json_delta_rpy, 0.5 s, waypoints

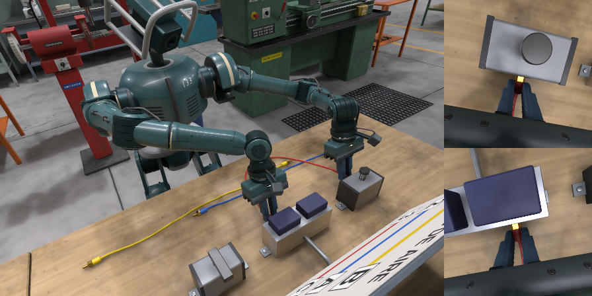R 542 115 50, 25 3 -97, 10 -100 0, 13. L 517 393 49, 25 2 -97, 9 -100 1, 13. Base. Camera 937 -144 632, -75 28 -59, 41 91 -9

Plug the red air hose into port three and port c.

{"right": {"position": {"x": -0.6, "y": -0.4, "z": 0.3}, "rotation": {"roll": -0.1, "pitch": -0.6, "yaw": -0.8}, "grip": 0.29}, "left": {"position": {"x": 0.2, "y": 0.1, "z": 1.2}, "rotation": {"roll": 0.0, "pitch": -0.5, "yaw": 0.2}, "grip": 0.29}, "base": {"forward": -0.7, "left": -0.3, "turn_left": 0.0}}
